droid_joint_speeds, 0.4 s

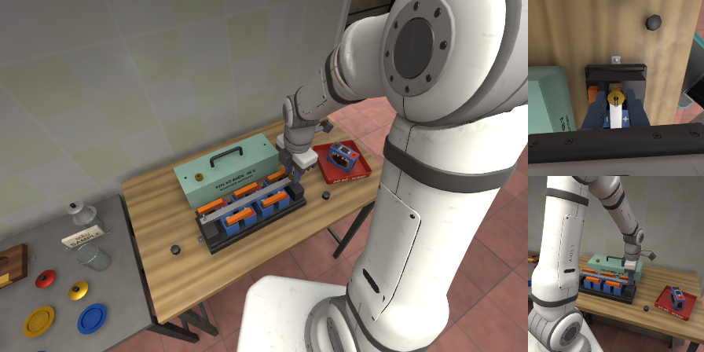R joints -21 13 126 0 40 68, 433 140 857, 0 0 -100, -74 -67 0, 27. Torso joints 387. Base. Head 8 53. Camera -3 161 1410, 60 9 -79, 14 -99 0

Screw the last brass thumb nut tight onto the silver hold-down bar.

[0.00, -0.02, -0.01, 0.00, 0.02, 0.00, 0.67, 0.000, 0.000, 0.000, 0.000, 0.00, 0.00]
